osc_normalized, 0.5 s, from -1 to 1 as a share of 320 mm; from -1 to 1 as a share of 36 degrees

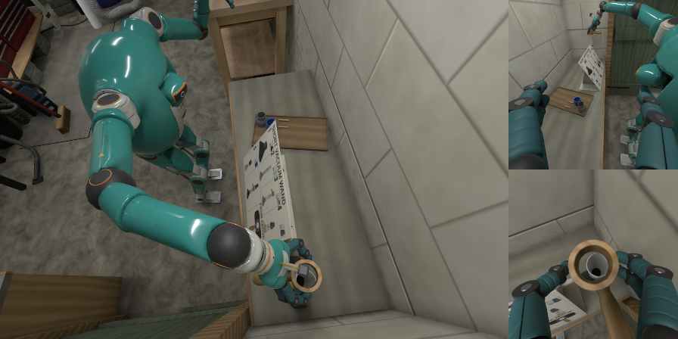R 573 -693 1124, 59 -18 -78, -27 -96 2, 59, tips 0 -39 145, 12 38 147, -12 38 146. L 319 247 1196, 23 -92 -32, -97 -21 -11, 126, tips 0 75 145, 12 -74 147, -12 -74 147. Base. Camera 507 -706 1697, -7 44 -89, 100 -1 -8

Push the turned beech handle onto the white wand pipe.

[-0.006, -0.026, -0.013, 0.000, 0.000, 0.000, 0.30, 0.000, 0.000, 0.000, 0.000, 0.000, 0.000, 0.000, 0.000, 0.000, 0.000, 0.000, 0.000, 0.000, 0.000, 0.000, -1.00, 0.000, 0.000, 0.000, 0.000, 0.000, 0.000, 0.000, 0.000, 0.000, 0.000, 0.000, 0.000]
